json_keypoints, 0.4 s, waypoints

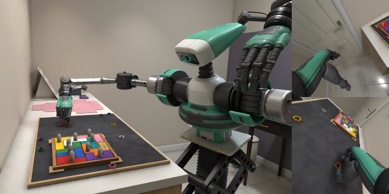R 519 -509 28, 0 0 -100, 35 94 0, 18, tips 17 24 106, 17 71 108, 6 43 74, -10 40 66, -21 39 60. L 402 348 308, 0 0 -100, -100 0 0, 96, tips 15 12 123, 21 -106 124, 4 -106 125, -13 -107 122, -28 -104 102. Base. Camera 902 573 348, -63 -76 -16, -77 63 4
{"right": {"points": [518.8, -508.9, 147.5, 512.2, -526.7, 27.5, 525.6, -490.7, 27.5], "thumb": [17.2, 23.7, 106.4], "index": [16.9, 70.6, 107.5], "middle": [5.9, 43.5, 74.3], "ring": [-9.8, 40.2, 66.2], "little": [-20.9, 38.8, 59.7]}, "left": {"points": [401.8, 348.3, 428.2, 343.9, 348.0, 308.1, 459.9, 348.0, 308.2], "thumb": [15.1, 12.0, 123.1], "index": [21.1, -105.7, 124.2], "middle": [4.0, -106.2, 125.3], "ring": [-12.5, -106.9, 121.6], "little": [-28.1, -104.4, 102.2]}, "base": [0.0, 0.0, 0.000]}

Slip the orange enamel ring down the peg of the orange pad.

{"right": {"points": [519.0, -509.5, 130.2, 513.7, -523.9, 10.2, 524.6, -494.8, 10.2], "thumb": [17.2, 28.7, 106.4], "index": [16.9, 65.6, 107.5], "middle": [5.8, 43.5, 74.2], "ring": [-10.7, 40.2, 65.8], "little": [-20.5, 38.9, 59.7]}, "left": {"points": [401.7, 348.2, 428.1, 343.8, 347.9, 308.1, 459.8, 348.0, 308.2]}}
